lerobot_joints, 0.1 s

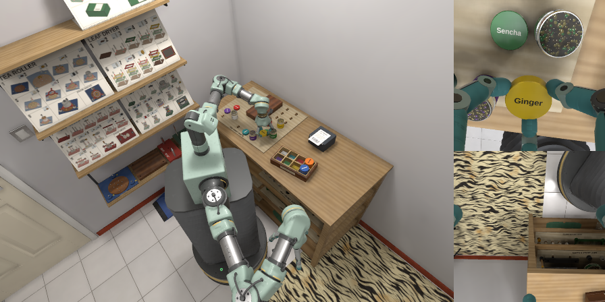R joints 90 85 -67 131 -126 136 87, 298 -399 260, 0 0 -100, 0 100 0, 142, tips 0 -82 147, 71 41 147, -71 41 147. L joints 88 75 -102 121 -126 93 -2, 375 382 88, 0 0 -100, 94 -35 0, 41, tips 0 28 146, 26 -15 146, -25 -14 146. Torso joints 351. Base. Camera 134 -742 1306, -1 65 -76, 98 -16 -14
{"right_j1.pos": 90.4, "right_j2.pos": 84.9, "right_j3.pos": -67.3, "right_j4.pos": 131.3, "right_j5.pos": -125.6, "right_j6.pos": 136.4, "right_j7.pos": 87.4, "right_grip.pos": 100, "right_thumb_x.pos": 0.0, "right_thumb_y.pos": -81.8, "right_thumb_z.pos": 146.7, "right_index_x.pos": 70.7, "right_index_y.pos": 40.8, "right_index_z.pos": 146.7, "right_middle_x.pos": -70.7, "right_middle_y.pos": 40.8, "right_middle_z.pos": 146.7, "left_j1.pos": 87.6, "left_j2.pos": 74.5, "left_j3.pos": -101.5, "left_j4.pos": 120.7, "left_j5.pos": -125.8, "left_j6.pos": 93.5, "left_j7.pos": -1.6, "left_grip.pos": 29, "left_thumb_x.pos": 0.0, "left_thumb_y.pos": 27.8, "left_thumb_z.pos": 145.8, "left_index_x.pos": 25.9, "left_index_y.pos": -15.0, "left_index_z.pos": 146.4, "left_middle_x.pos": -24.7, "left_middle_y.pos": -14.2, "left_middle_z.pos": 146.2, "t1.pos": 351.4, "forward.pos": 0.0, "left.pos": 0.0, "turn_left.pos": 0.0}

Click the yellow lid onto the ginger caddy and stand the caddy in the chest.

{"right_j1.pos": 90.3, "right_j2.pos": 84.8, "right_j3.pos": -67.3, "right_j4.pos": 131.2, "right_j5.pos": -125.7, "right_j6.pos": 136.4, "right_j7.pos": 87.4, "right_grip.pos": 100, "right_thumb_x.pos": 0.0, "right_thumb_y.pos": -81.8, "right_thumb_z.pos": 146.7, "right_index_x.pos": 70.7, "right_index_y.pos": 40.8, "right_index_z.pos": 146.8, "right_middle_x.pos": -70.7, "right_middle_y.pos": 40.8, "right_middle_z.pos": 146.8, "left_j1.pos": 91.4, "left_j2.pos": 70.8, "left_j3.pos": -102.5, "left_j4.pos": 106.3, "left_j5.pos": -121.1, "left_j6.pos": 94.4, "left_j7.pos": -11.8, "left_grip.pos": 19, "left_thumb_x.pos": 0.0, "left_thumb_y.pos": 2.0, "left_thumb_z.pos": 133.0, "left_index_x.pos": -7.3, "left_index_y.pos": 4.6, "left_index_z.pos": 125.4, "left_middle_x.pos": 9.0, "left_middle_y.pos": 5.2, "left_middle_z.pos": 124.3, "t1.pos": 351.4, "forward.pos": -0.1, "left.pos": -0.2, "turn_left.pos": 0.0}
